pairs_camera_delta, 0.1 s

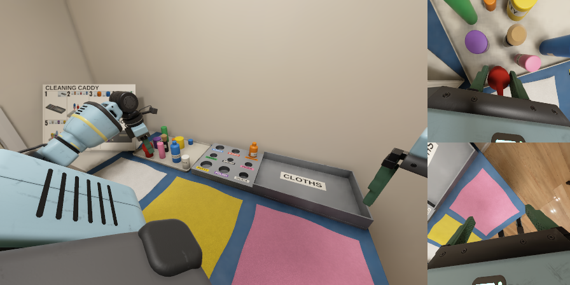R 284 111 215, 0 87 50, 57 41 -71, 110. L -273 21 690, 18 78 60, 56 42 -71, 45. Base. Head 55 30. Camera 407, 0 -87 -50

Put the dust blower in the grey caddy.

L: position x=+0 y=+0 z=+0 rotation rx=+0.0 ry=+0.0 rz=-0.1 grip=-6 | head pan=-0.1 tilt=+0.0
